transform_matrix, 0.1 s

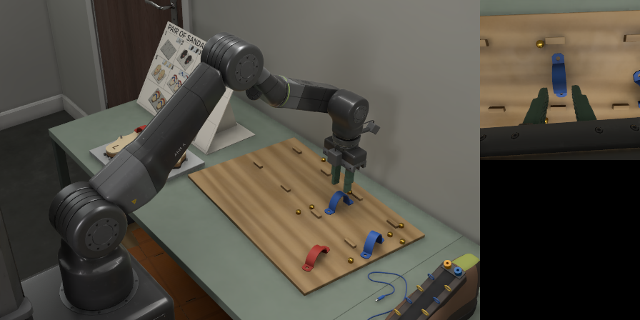R 738 -46 89, 0 0 -100, -4 -100 0, 34. Base. Camera -298 -968 1071, 50 66 -55, 79 -61 -1
matrix: 0.999 -0.037 -0.002 0.738 -0.037 -0.999 0.005 -0.046 -0.002 -0.005 -1.000 0.089; gripper: 0.034
base: 0.000 0.000 0.000

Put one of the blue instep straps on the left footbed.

matrix: 0.999 -0.037 -0.002 0.738 -0.037 -0.999 0.005 -0.045 -0.002 -0.005 -1.000 0.075
